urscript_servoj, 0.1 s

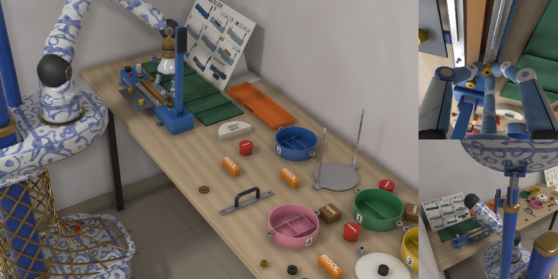R joints -44 47 -54 109 35 53 -8, 474 -16 74, -11 -16 -98, 94 -33 -6, 14, tips 0 -16 146, 11 7 146, -12 10 146. Torso joints 528. Base. Camera -400 -1761 1245, 42 70 -58, 86 -52 0
servoj([-0.7621, 0.8166, -0.9511, 1.8972, 0.6123, 0.9165, -0.1435])
rq_move(230)
set_thumb([0.000, -0.016, 0.146])
set_index([0.011, 0.007, 0.146])
set_middle([-0.012, 0.010, 0.146])
set_torso([0.528])
set_base([0.000, 0.000, 0.0000])

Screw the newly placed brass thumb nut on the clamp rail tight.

servoj([-0.8260, 0.8903, -1.0557, 1.9038, 0.7269, 0.9640, 0.2524])
rq_move(255)
set_thumb([0.000, -0.009, 0.142])
set_index([0.001, 0.000, 0.140])
set_middle([-0.002, 0.002, 0.140])
